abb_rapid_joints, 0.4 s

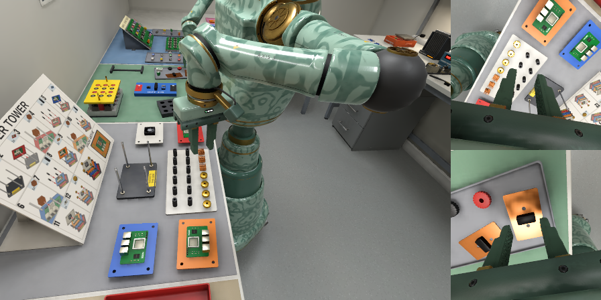R joints 62 112 -115 114 -116 42 95, 122 -548 912, 0 0 -100, -99 15 0, 40. L joints 40 95 -36 133 127 -106 -6, 292 391 1125, 0 -1 -100, 98 19 0, 28. Torso joints 440. Base. Camera 407 806 1488, -29 -70 -65, -95 31 9
T_ROB_R: MoveAbsJ [62.1,111.7,-115.1,114.4,-116.2,42.4,95.1], vmax, fine, tool0;
T_ROB_R: g_MoveTo 40.4;
T_ROB_L: MoveAbsJ [40.1,95.1,-36.5,132.8,127.3,-106.0,-5.7], vmax, fine, tool0;
T_ROB_L: g_MoveTo 27.7;
Set_torso [439.8];
Set_base [0.0,0.0,0.0];

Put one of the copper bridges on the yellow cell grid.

T_ROB_R: MoveAbsJ [62.5,109.2,-117.7,112.2,-116.6,39.8,97.2], vmax, fine, tool0;
T_ROB_L: MoveAbsJ [40.0,95.0,-36.4,132.8,127.3,-106.1,-5.6], vmax, fine, tool0;
Set_base [0.0,-0.1,0.0];
